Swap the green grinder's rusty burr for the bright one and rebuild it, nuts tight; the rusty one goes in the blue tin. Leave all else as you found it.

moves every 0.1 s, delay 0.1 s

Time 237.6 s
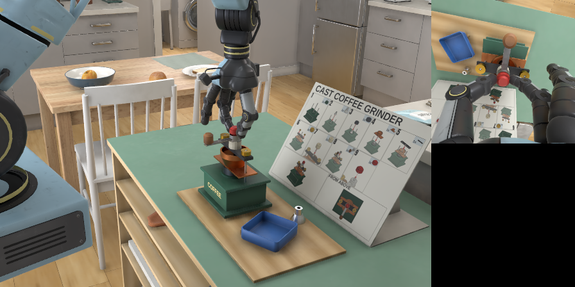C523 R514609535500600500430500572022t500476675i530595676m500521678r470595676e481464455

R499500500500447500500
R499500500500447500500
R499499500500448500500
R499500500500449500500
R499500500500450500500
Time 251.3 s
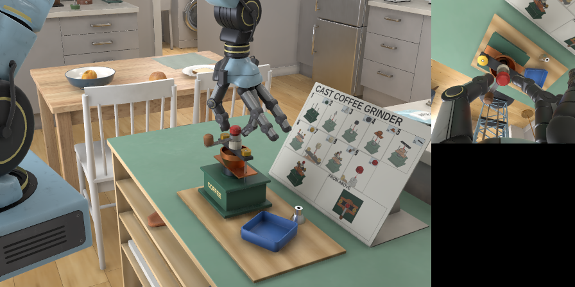C523 R514608535500600500571500430036t500469676i530624657m500528678r470622659e449462479

R500500500500550500500
R500500500500550499500
R500500500500551499500t500501500m500499500r500502498
R500500500500551500500t500504500m500495500
R500500500500551500500
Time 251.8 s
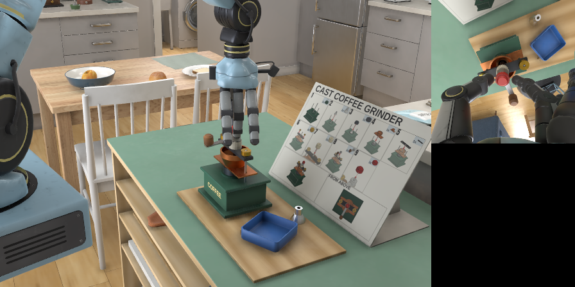C523 R514608535500600501488501401036t500469676i530624657m500528678r470622659e439466486

R501500500500538500500t500504500m500495500r500503497
R500500500500519500500t500504500m500496500
Rt500501500m500498499r500503497
Rt500505499i500498503m500491497r500501499
Rt500509497i500495505m500485495r500497502
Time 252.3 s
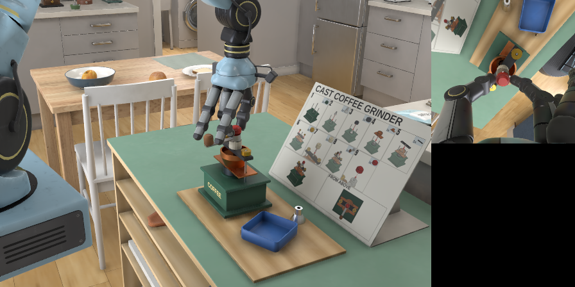C523 R514609535500600501447500415027t500473676i530624657m500523678r470621661e436467489

Rt500511496i500493506m500483494r500494505
Rt500511496i500492506m500483494r500493505
R500499500499495500500i500492506r500495504
R500499500499478500500i500492506r500496503
R500499500500460500500i500492505r500494504
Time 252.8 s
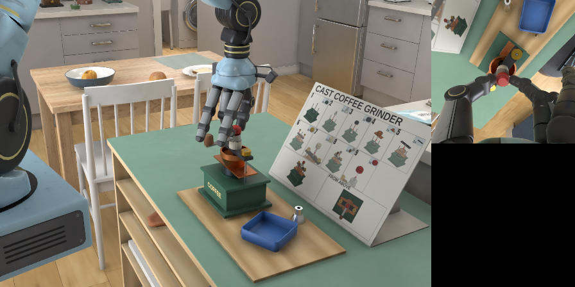C523 R514609535500600500452500412024t500474675i530615665m500521677r470612668e437467489

R500499500501450500500i500492505r500497502
R500499500500448500500i500492505
R500499500500449500500i500492505r500498501
R500500500500449501500t500511497i500492505
R500499499500449501500
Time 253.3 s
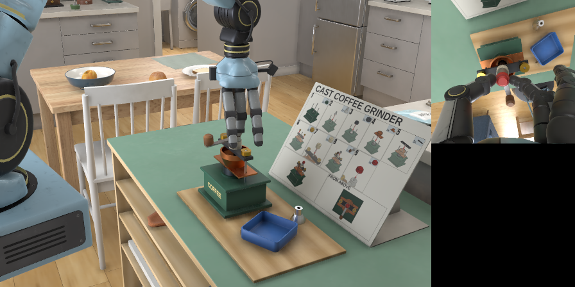C523 R514609535500600500536500407024t500475675i530603673m500521677r470607671e446463481

R499500499500449500500i500496502r500497502
R499500499500449500500
R499500499500449501500
R500500500500449501500i500498500r500499500
R500500499500449501500
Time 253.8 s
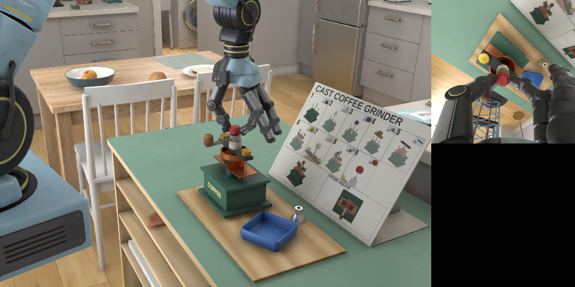C523 R514608535500600500596500471024t500475675i530597675m500522677r470603673e455461474

R499500499500449501500i500498501
R499500499500449501500r500497501
R499500499500449501500
R500500499500449500500i500499500r500495502
R500500499500449500500r500495502
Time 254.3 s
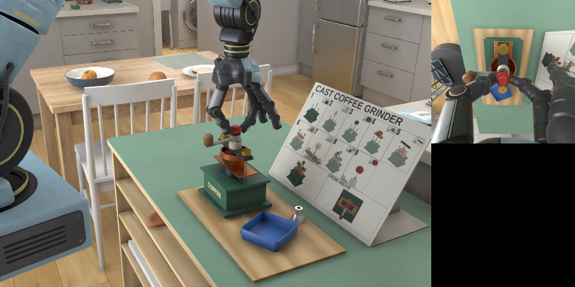C523 R514608535500600500582500557024t500475675i530595676m500522678r470600674e464461467

R500500499500449501500
R500500499500449501500
R500500499500449501500
R500500499500449500500
R500500499500449500500
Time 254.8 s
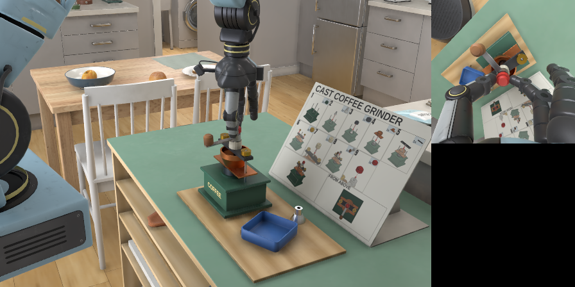C523 R514608535500600500506500600024t500475675i530595676m500522678r470596676e473462461

R500500499500449500500
R500500499500449501500
R500500500500449501500
R500500500500449500500
R500500500500449500500
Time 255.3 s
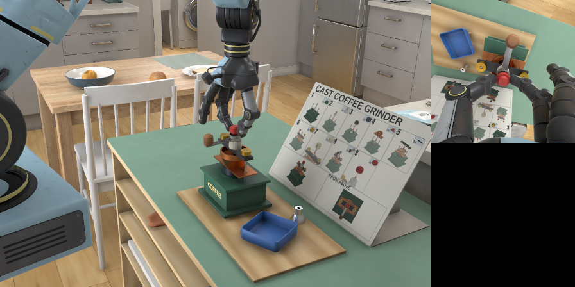C523 R514608535500600500425500566024t500475675i530595676m500522678r470596676e482464454

R500500500500449500500
R500500500500450500500
R500500500500450500500
R500500500500449500500
R500500500500451500500t500508497m500487496r500499501
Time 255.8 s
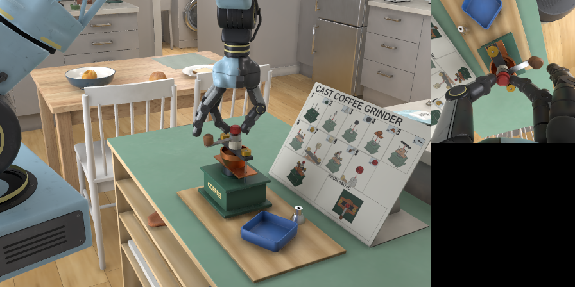C523 R514608535500600500402500482024t500475676i530595676m500522678r470596676e492469447

R500500500501467500500t500503499m500495499r500499500
R500500500500486500500t500499500m500501500r500500499
Rr500501500
R500500500500500500500t500499500r500501500
Rt500499500m500501500
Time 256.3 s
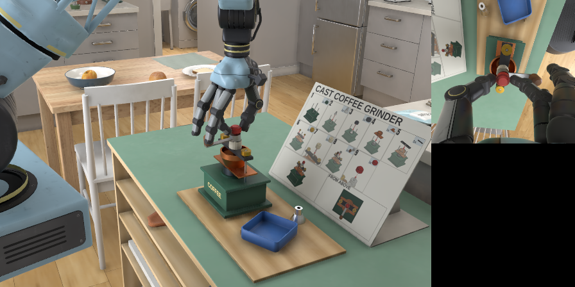C523 R514608535500600500416500446027t500474676i530595676m500524678r470596675e496470445

Rt500497500m500502500
Rt500496500m500504500
R499500500500502500500m500503500
R500500500500516500500t500498500i500514493m500503500r500514492
R500500500500535500500i500517491r500517491
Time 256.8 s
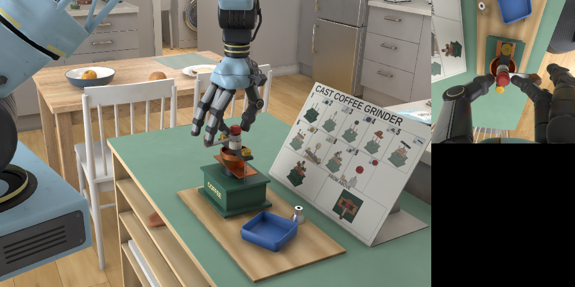C523 R514608535500600500414500448034t500470676i530595676m500527678r470596676e495470445

R500500500500548500500i500517490r500517490
R500500500500552500500i500516489r500516489
R500499500500552500500i500514490r500511491
R500499500500551500500i500511492r500509492
R500499500500551500500r500504496
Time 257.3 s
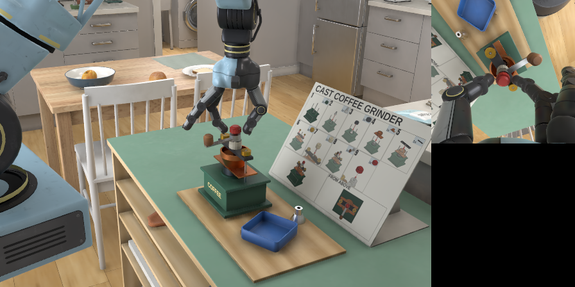C523 R514608535500600500405500530036t500470676i530621660m500528678r470621661e485465452

R500500499499551500500i500502498r500503497
R500500499499551500500r500503497
R500499500500551500500i500502498
R500499500500551500500i500503497r500506494
R500500499500550500500
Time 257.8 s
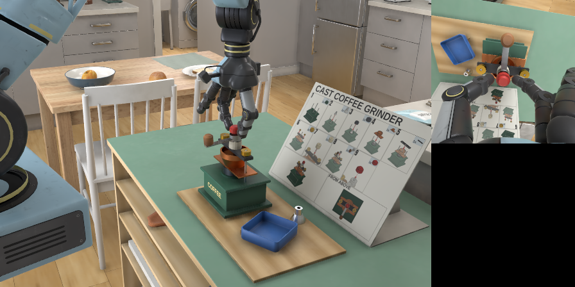C523 R514608535500600500465499594036t500470676i530622659m500528678r470617663e475462459

R500500500500550500500
R500499500500551500500
R500499500499551500500
R500500500499551500500i500504496
R500500500500551499500e485499511
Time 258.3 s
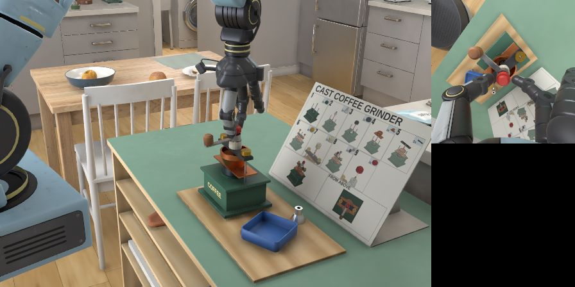C523 R514608535499600500551500586036t500470676i530622659m500528678r470619662e466461466

R500500499500551499500
R500500499500551500500
R499500500500550500500
R500500501500550500500
R500500500500551499500
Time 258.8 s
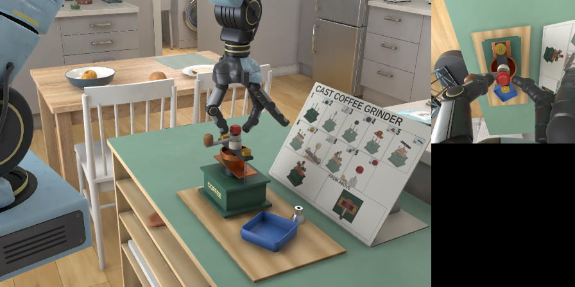C523 R514608535500600500599500513036t500470676i530622659m500528678r470619662e458461471

R500500500500551499500
R499500500500551500500
R500499500500551500500
R501499500500551500500
R500499500500551499500
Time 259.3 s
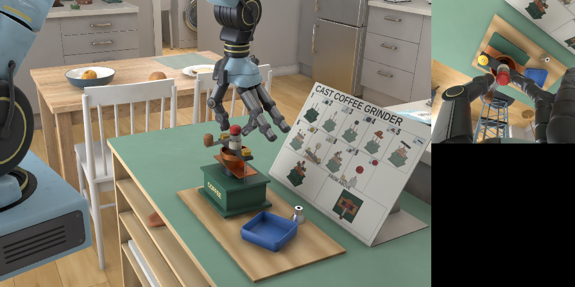C523 R514608535500600501571501429036t500470676i530622659m500528678r470619662e449462478

R500500499499551499500
R500500499499550500500
R500500500500550500500t500501500i500503498m500499500
R500499500500551500500t500505500m500495500
R500500500500551499500
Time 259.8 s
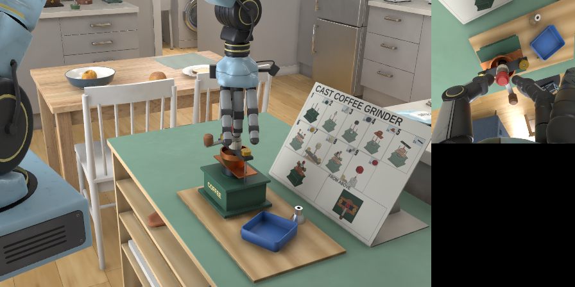C523 R514608535500600500489500401035t500470676i530623658m500528678r470619662e440465486

R500500501500538499500t500505500m500495500
R500500500500519500500t500501500m500498500
Rt500505498i500497503m500492497r500504497
Rt500509497i500493506m500486495r500500499
Rt500512496m500483494r500495504
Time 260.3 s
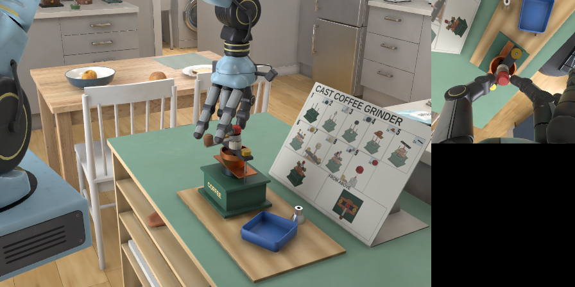C523 R514608535500600500447500415026t500474676i530624658m500523678r470620661e436467489

Ri500492506r500492506
Ri500492506r500492506
R500500500500495500500i500492506r500492506
R500500500500477500500i500492505r500492505
R500500500500460500500i500492505r500492505
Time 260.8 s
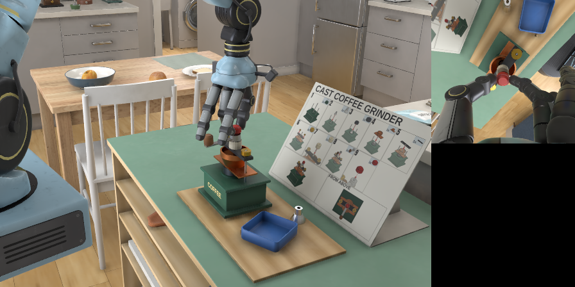C523 R514608535500600500452500412024t500475675i530612667m500522677r470611668e437466488

R500500499500450500500i500492505r500495503
R500500499500448500500i500492505r500495503
R500500500500448500500i500492504r500496502
R500500500500449501500
R499500499500449501500
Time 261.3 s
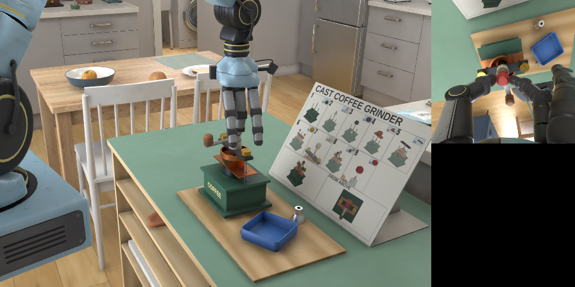C523 R514608535500600500537500407024t500475675i530599674m500522677r470601674e446463480

R500500499500448500500i500496502r500497501
R499500499500448500500
R499500499500449500500r500497501
R500500499500449501500r500496501
R500500499500449501500
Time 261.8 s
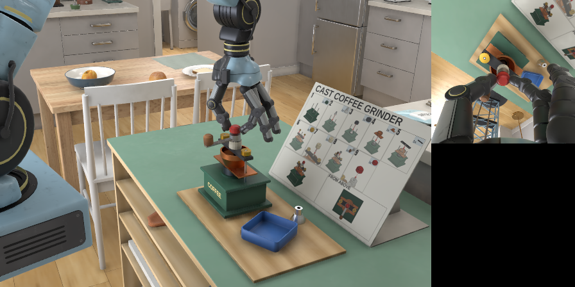C523 R514608535501600500596499472024t500475675i530595676m500522677r470597675e455461473

R500500499500448501500
R500500499500448500500
R500500499500449500500
R500501499500449501500
R500501499500449501500
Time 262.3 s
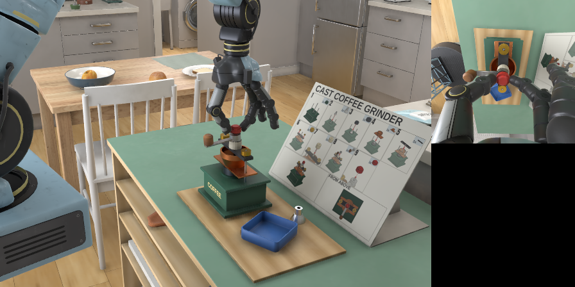C523 R514608535501600500581499559024t500475675i530595677m500522677r470594676e464460467

R500500499500448501500
R500500499500448500500
R500501499500449500500
R500500499500449500500
R500500500500454500500
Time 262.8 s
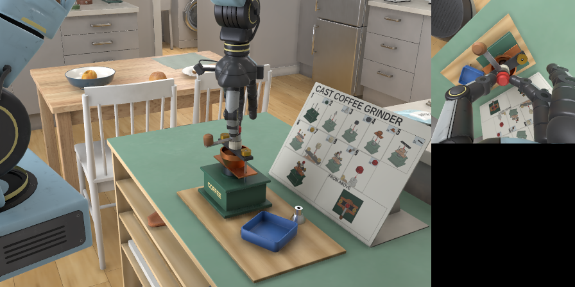C523 R514608535500600500503500600024t500475675i530595677m500522677r470594676e473461460

R500500500500471500500
hold
hold
hold
R501499500500500500500
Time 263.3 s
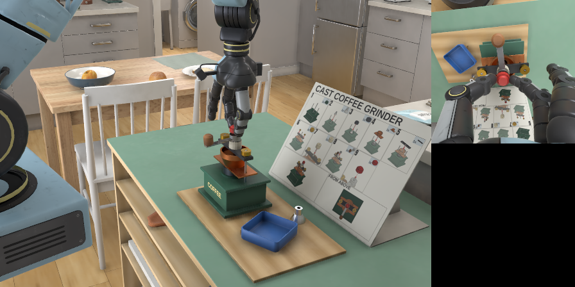C523 R514608535500600500468500595024t500475675i530595677m500522677r470594676e475462458

R500497500
R500496500
R500495499
R500496499
hold
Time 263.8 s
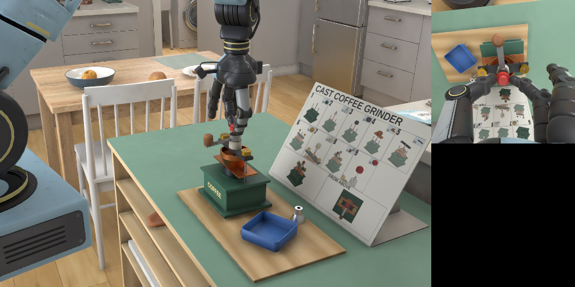C523 R514606535500600500468500595024t500475675i530595677m500522677r470594676e475461457

R500499500
hold
hold
hold
R500489500
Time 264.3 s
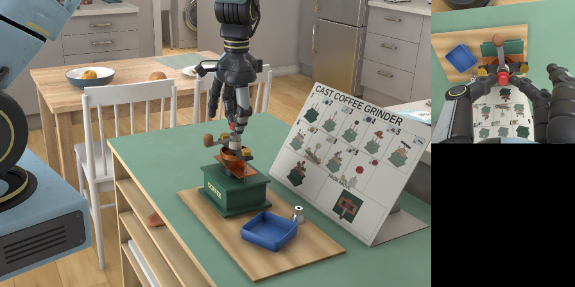C523 R514606535500600500468500595024t500475675i530595677m500522677r470594676e475461457

R498480502
R488478511500502500500
R477488520500504501500
R468506530500506500500
R465522532499507500500
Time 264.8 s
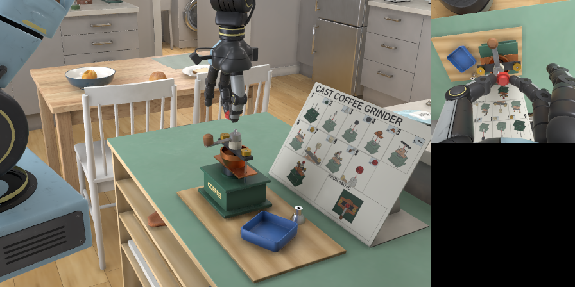C523 R508599540500600501472499596024t500475675i530595677m500522677r470594676e470459459

R464531533499506500500
R464532533500506500500
R463531532501506500500
R464530532501506500500
R464531533501506500500
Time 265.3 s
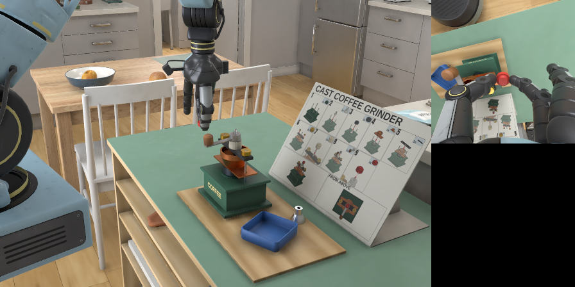C523 R490614557500600500483500599024t500475675i530595677m500522677r470594676e466469477

R464531532501506500500
R464530532501506500500
R464530532500507500500
R464531533500507499500
R464531533501506499500
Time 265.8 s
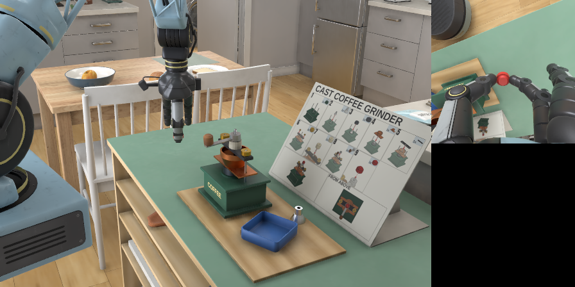C523 R472629574499600499495501600024t500475675i530595677m500522677r470594676e458481495

R464531532501506500500
R466531531501506500500
R470533527501505500500
R475533521501504500500
R486529512
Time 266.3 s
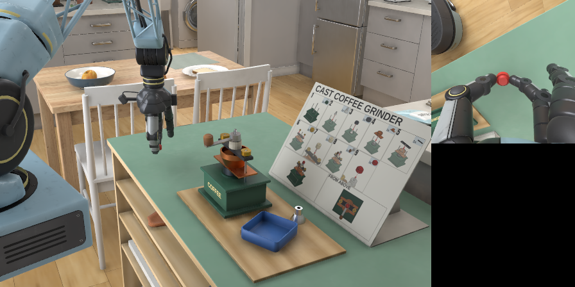C523 R455646589500600499505501600024t500475675i530595677m500522677r470594676e448497510

R495522505
R500511500
hold
R500499500
hold
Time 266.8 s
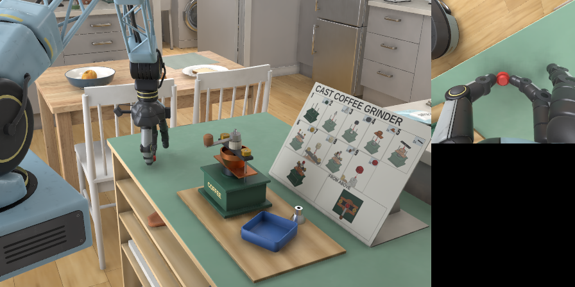C523 R452653591500600500506500600024t500475675i530595677m500522677r470594676e448501513

hold
R501504499
R501509499t500508497m500488496
R501511499t500503499m500496499
R500508500t500499500m500501500
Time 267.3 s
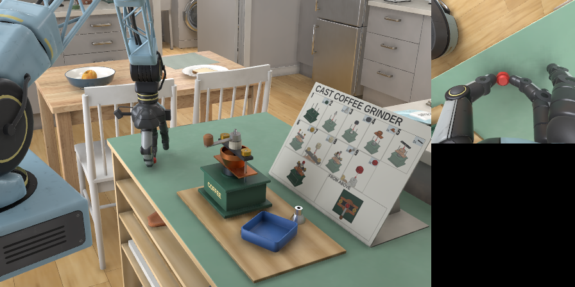C523 R453656591500600500506500600024t500475675i530595677m500522678r470594676e448503513

R500504500
Rt500499500
Rt500499500m500500499
Rt500497500i500502499m500503500r500502499
R500500499500501500500t500492500i500511494m500508500r500511495
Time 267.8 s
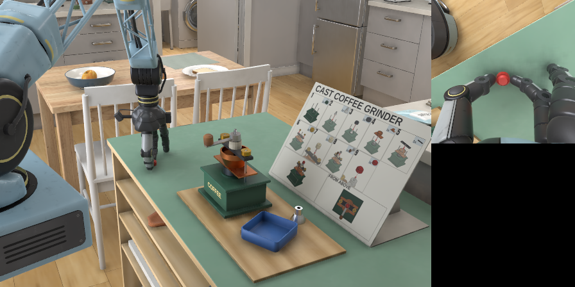C523 R453657592500600500506500600029t500473675i530595677m500525677r470595676e448503514

Rt500487500i500517491m500512500r500520489
Rt500484500i500523486m500511500
Rt500489500i500517488r500516489
Rt500496500i500511491r500512491
R500495500t500499500i500505495m500504500r500510493
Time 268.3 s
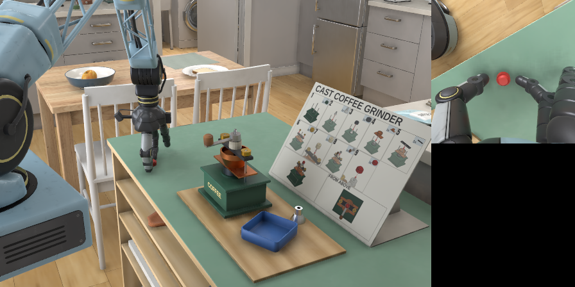C523 R453657591500600500507500600056t500458675i530617663m500537678r470618662e448503514

R501485499t500497500i500503497m500506500r500506495
R505473494500503500500
R511464487500506500500t500494500m500507500r500501499
R519462479500510500500t500492500i500506495m500508500r500501499
R526464472500514500500t500489500i500506495m500511500
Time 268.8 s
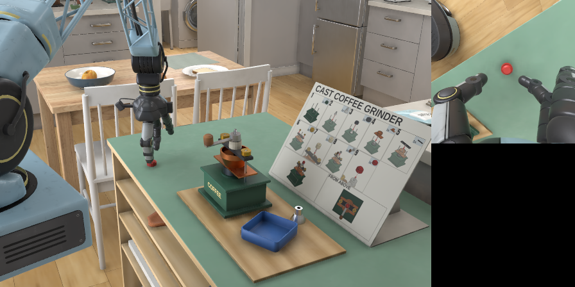C523 R457644587500600500515500599068t500454675i530615665m500545678r470624657e448492507

R530468467500517500500t500488500m500512500
R531470465499517500500t500487500i500505496m500512500
R531470465499517500500t500487500i500505496m500512500
R531470465499517500500t500487500i500505496m500512500
R532470465499518500500t500490500i500505495m500509500
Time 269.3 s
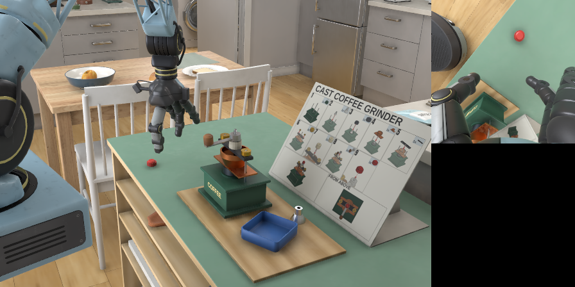C523 R472629569500600501543499590103t500436676i530621660m500562678r470624657e451476493

R531470465499518501500
R531470466499517500500i500504497
R531470465499517500500i500505496
R531470465499517500500
R532470465500517500500i500501499
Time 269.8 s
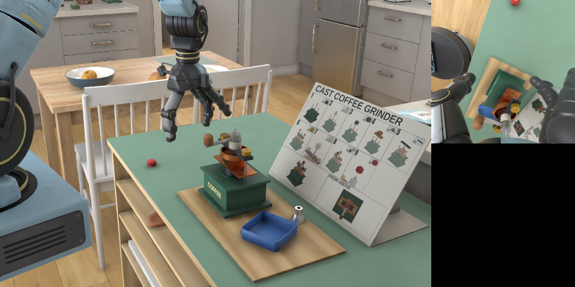C523 R487614552500600501569499573113t500431676i530625657m500567678r470624657e453463478

R531470466500517500500
R531470465499517500500i500501499
R530473467499516500500
R528479469499515500500
R521491476499512500500
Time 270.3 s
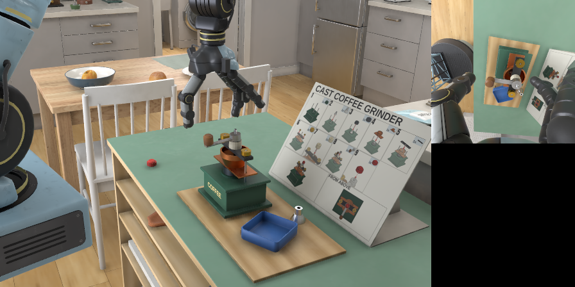C523 R502600535500600501587499550114t500430676i530623659m500567678r470624657e452454464

R512505486499507500500
R505512495
hold
R500501500500500500500
hold
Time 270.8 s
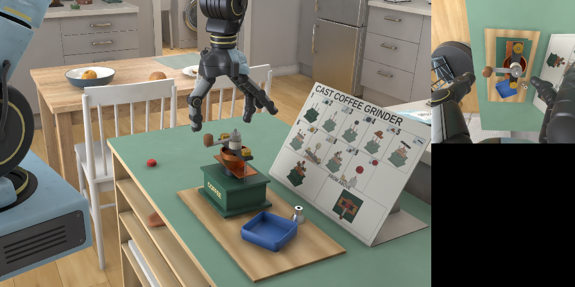C523 R506602531500600500590500544114t500430676i530623659m500567678r470624657e454455464

hold
R500508500
R500515500500499500500t500502500i500502498m500497500
R500520500t500505500m500494500
R500519500500499500500
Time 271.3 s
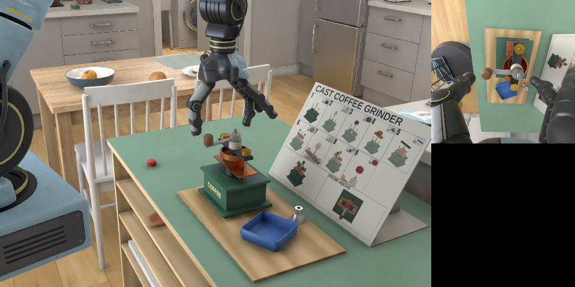C523 R506607531500600500589500545110t500432676i530623659m500565678r470624657e456457467

R499516499t500504500m500494500
R499513499m500494500
R500509500t500502500m500494500
Rt500503500m500499500
Rt500504500
